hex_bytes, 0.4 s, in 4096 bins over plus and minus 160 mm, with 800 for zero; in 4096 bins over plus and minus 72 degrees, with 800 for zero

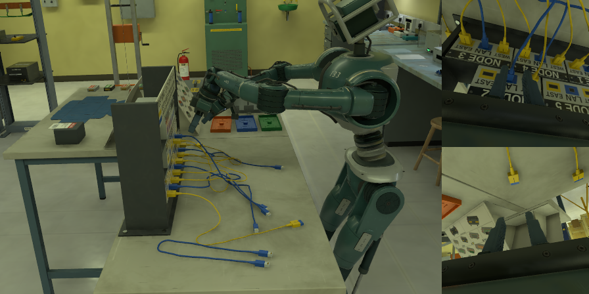R -81 623 1920, -60 71 36, -50 1 -87, 35. L -122 537 1562, -46 89 1, -2 0 -100, 25. Base. Camera 1615, -1 37 93, 100 3 0

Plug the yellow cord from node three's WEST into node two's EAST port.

9DC865AB2811801815AEFAD7B8368C8297C984AC51800800800
